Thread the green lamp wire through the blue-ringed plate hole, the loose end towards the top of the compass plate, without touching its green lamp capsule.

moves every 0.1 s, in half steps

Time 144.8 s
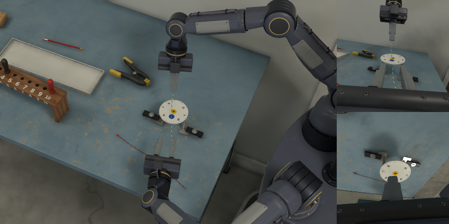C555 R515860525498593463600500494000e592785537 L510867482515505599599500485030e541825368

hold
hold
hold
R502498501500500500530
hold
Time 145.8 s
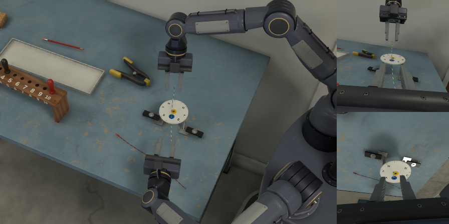C555 R515860526498593463600500494030e592785537 L510867482515505599599500485030e541825368

R505492504
R507484508
R510474510
R517466514
R526460518
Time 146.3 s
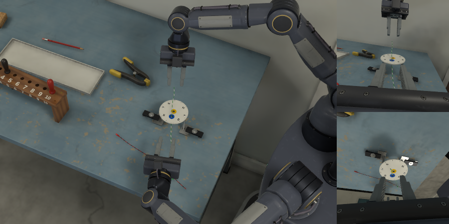C555 R517854528498593463600500494030e594783538 L510867482515505599599500485030e541825368

R532458521
R535462517
R533470513
R524480509
R515488507
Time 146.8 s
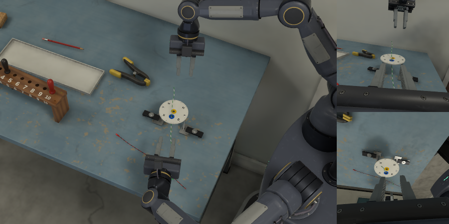C555 R524846531497593463600500494030e601776540 L511867482515505599599500485030e541825368

hold
hold
hold
hold
hold
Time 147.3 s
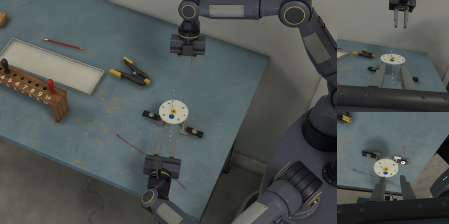C555 R524846532498593463600500494030e602776540 L510867482515505599599500485030e541825368

hold
hold
hold
hold
hold
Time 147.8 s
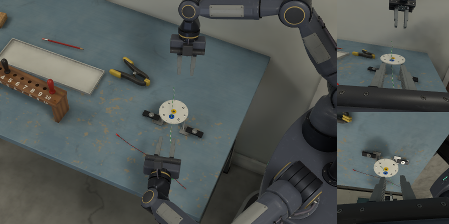C555 R524846532498593463600500494030e602776540 L510867482515505599599500485030e541825368

hold
hold
hold
hold
hold
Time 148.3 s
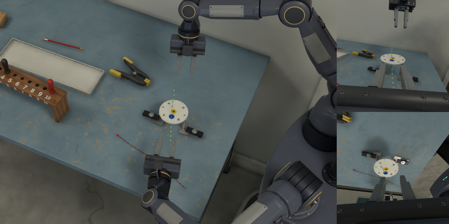C555 R524846532498593463600500494030e602776540 L510867482515505599599500485030e541825368

hold
hold
hold
hold
hold
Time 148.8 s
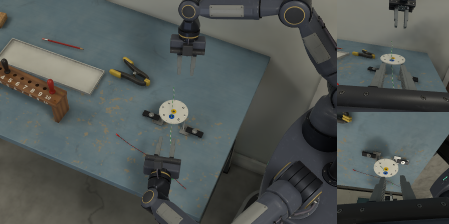C555 R524846532498593463600500494030e602776540 L510867482515505599599500485030e541825368

hold
hold
hold
hold
hold
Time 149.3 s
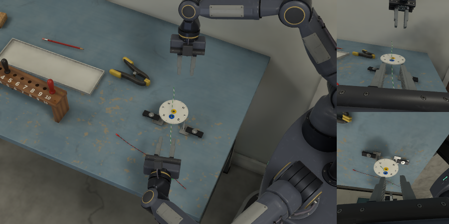C555 R524846532498593463600500494030e602776540 L510867482515505599599500485030e541825368

hold
hold
hold
hold
hold
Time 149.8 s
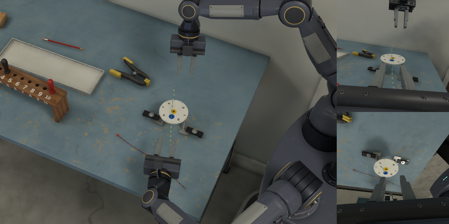C555 R524846532498593463600500494030e602776540 L510867482515505599599500485030e541825368

done
